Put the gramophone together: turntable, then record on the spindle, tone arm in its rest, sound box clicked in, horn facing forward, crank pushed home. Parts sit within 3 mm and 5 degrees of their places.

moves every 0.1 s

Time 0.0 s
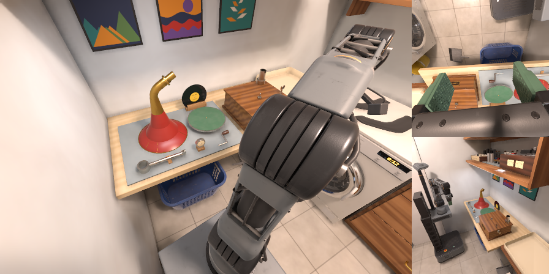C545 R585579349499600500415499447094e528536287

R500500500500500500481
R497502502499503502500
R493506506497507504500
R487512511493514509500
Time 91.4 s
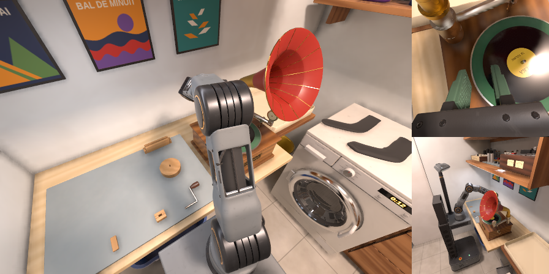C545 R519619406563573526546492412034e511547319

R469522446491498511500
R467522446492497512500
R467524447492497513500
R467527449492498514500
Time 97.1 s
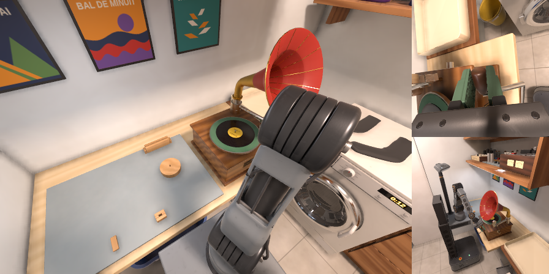C545 R593633377526565571553552433021e537538297

R538502548529480509500
R532502548530478511500
R523504547530478515500
R515506545529478519500
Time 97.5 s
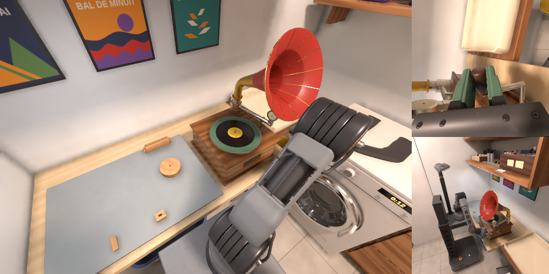C545 R605634398491530595553582479021e562554312

R507508544526479524500
R502508542522480528500
R497507539515484532500
R496505535508487533500
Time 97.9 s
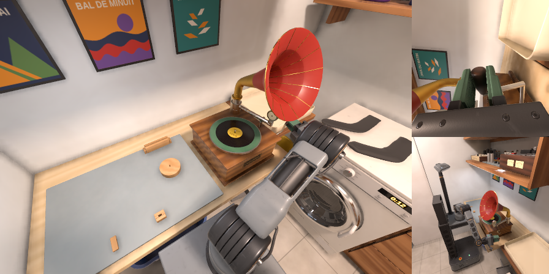C545 R606636413464497593522597512021e576580326

R497502527503492528500
R499501518501496520500
R500500508500498511500
hold
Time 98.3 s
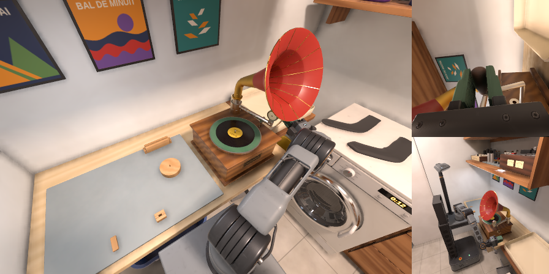C545 R606636422459483590491598515021e578592332

R500500500
hold
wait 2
R499499500
R497499502500499500500
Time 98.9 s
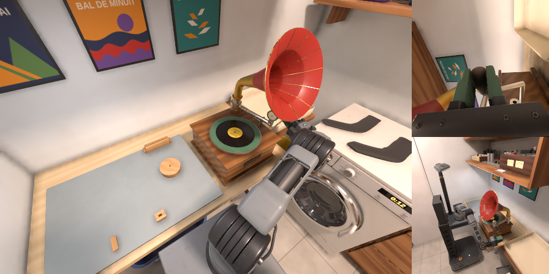C545 R605636422459483590491598515021e578592332

R496499504500498500500
R496499504500497501500
R496498503
R495498503500498500500
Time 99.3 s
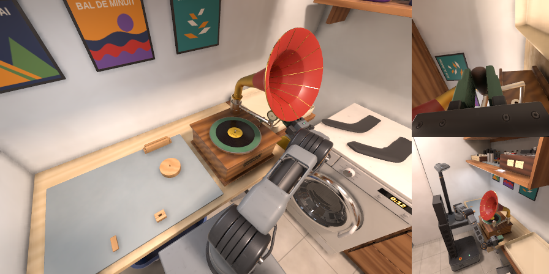C545 R604636423456483588489598514021e577593333

R495498504500498500500
R495499504500497500500
R495499504
R496498504500498500500
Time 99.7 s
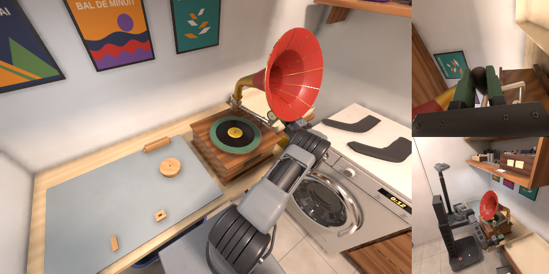C545 R602636425453483587489598514021e576594334

R496498504500498500500
R496499503500497501500
R496498503
R495498503500498500500
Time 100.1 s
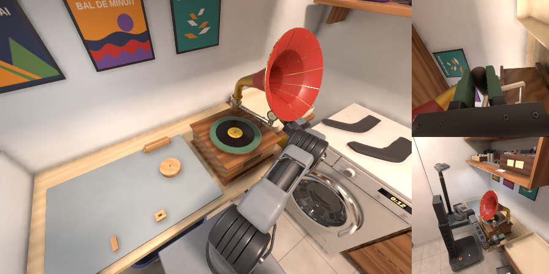C545 R600635427450482585488598513021e576595335

R495499503500498500500
R496500501
R497500499
R498499498
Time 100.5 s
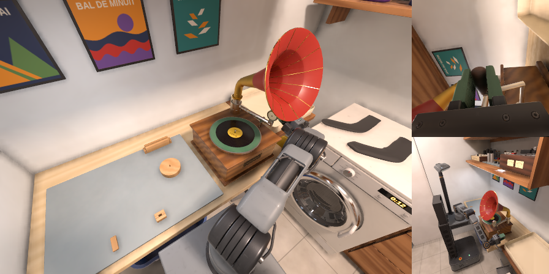C545 R598635427449482584487598513021e576595335

R498500499
R498500501
R497499502
R498499502
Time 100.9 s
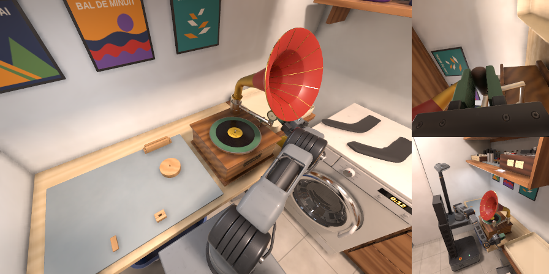C545 R598635427449483584488598513021e575594335

R498499501501501500500
R499500500501503500500
R499500498500504501500
R499500497500504501500
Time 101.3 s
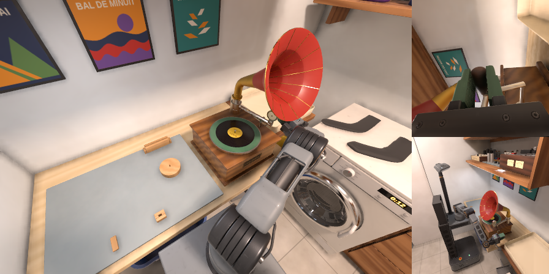C545 R597635426451482586488598513021e575593335

R500500497500504500500
R500500497500505500500
R500500497500504500500
R499500497501503500500
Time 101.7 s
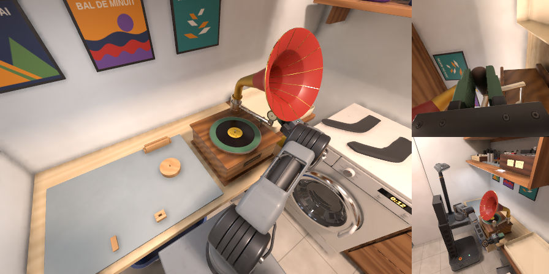C545 R598635425456483588489598514021e574589334

R499500497501503500500
R499500496500503500500
R498500496500502500500
R497500497
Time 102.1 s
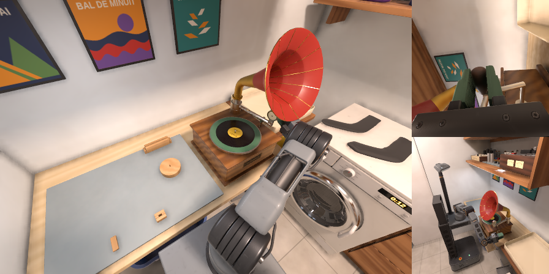C545 R597635424459482590489598515021e574587334

R495500497
R495500497
R495500497
R495500497
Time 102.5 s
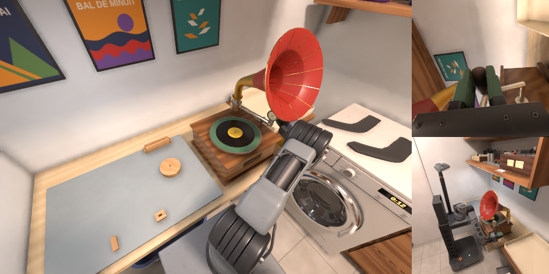C545 R595635422459482590489598515021e573585333

R495500497
R495500497
R495500497
R495500497
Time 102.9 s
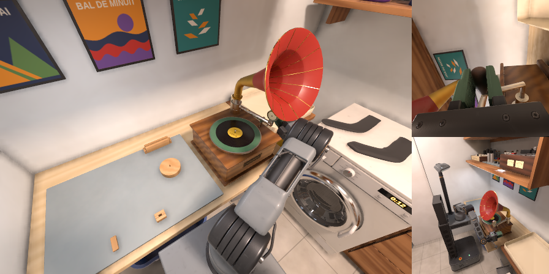C545 R593635421459482590489598515021e572583333

R496500498
hold
hold
R500502496499500500509
R502504493498500499500
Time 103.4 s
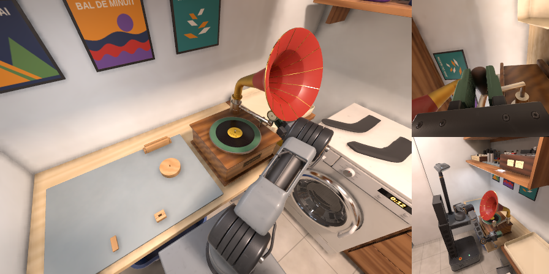C545 R592635420460482590490598515021e572582333

R505507489496499498500
R506511487494498497500
R507515486493499496500
R506517488494500496509
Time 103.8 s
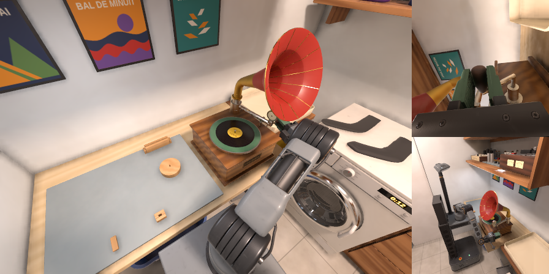C545 R595638416459488590493599509022e574582330

R505520491494500496500
R504521493494500496500
R502523496494500496500
R500523498494500496500
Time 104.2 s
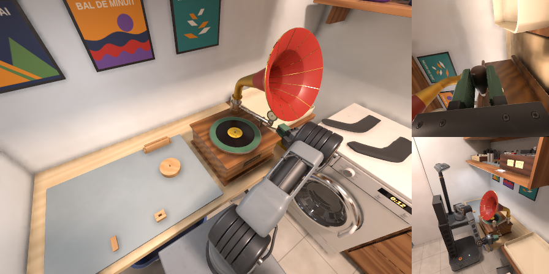C545 R597647412459498591498600501022e576584329

R498524501494500496500
R497523503494500496500
R496523506494500496500
R495521508494500496500
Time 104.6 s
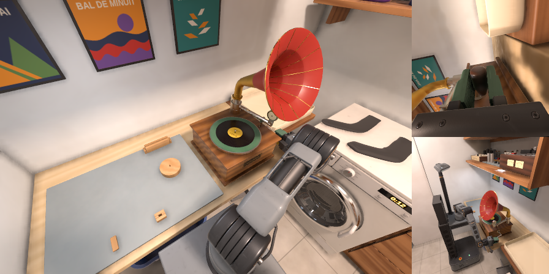C545 R596657413458508591503600493022e577587331

R495519509495500496500
R494518510495500497500
R492515512494500497500
R491513513494500496500
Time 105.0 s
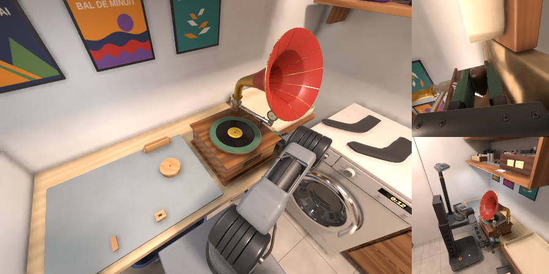C545 R593664417459517589508599485022e575591334

R492510513495500496500
R492507513495500497500
R493504511496501497500
R493502510497501497500
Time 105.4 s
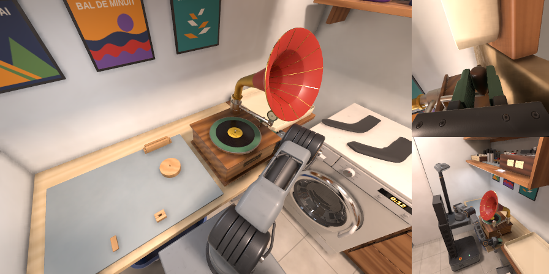C545 R590667423460525588513597478022e572591337

R495501508497500498500
R497500506
R498500503499500499500
hold
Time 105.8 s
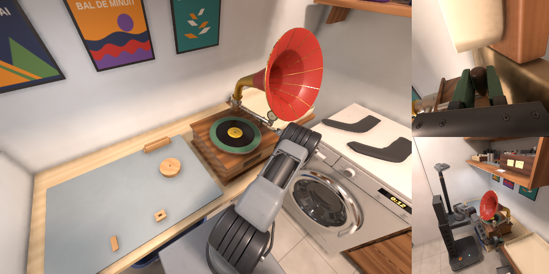C545 R588668425460529587514596475022e571591338

hold
R500500500500500500514
hold
hold
hold
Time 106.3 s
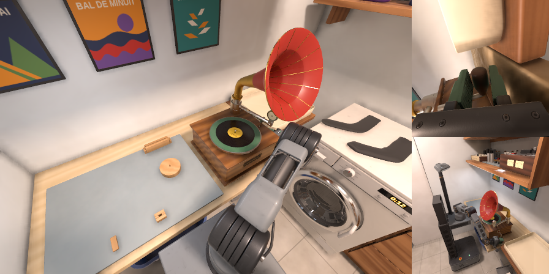C545 R588668425460529587514596475033e571591338

hold
hold
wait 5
R503499500
R506498498
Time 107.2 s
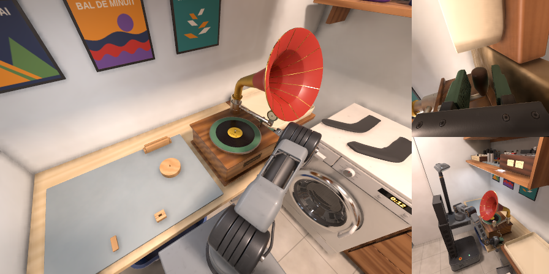C545 R588668425460529587515596475036e571591338

R510496490
R512495482
R515493477
R516491475
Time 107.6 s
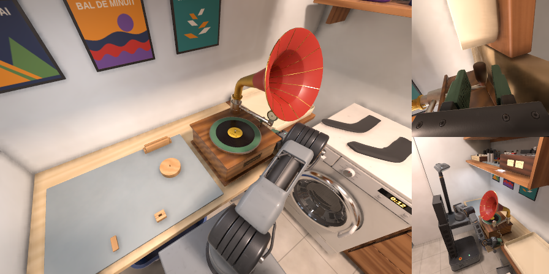C545 R593666420461529587514596475036e574588334

R516485476
R514481478
R510482483
R507487488
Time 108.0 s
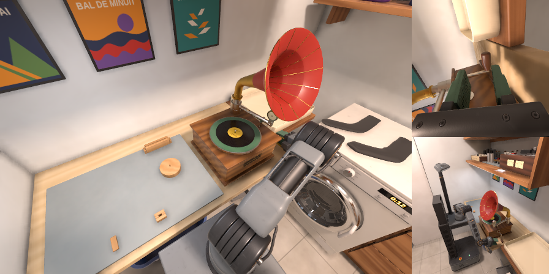C545 R600659410461529587515596475036e576582328

R503494495
R501498499
R500500500
hold
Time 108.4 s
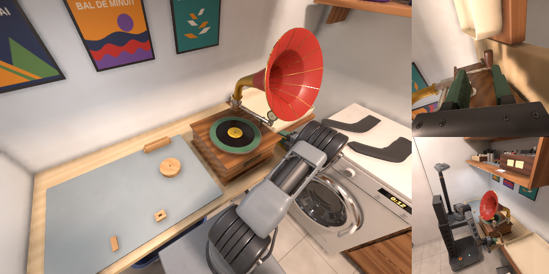C545 R600657408460529587514596475036e576580327

hold
hold
hold
hold
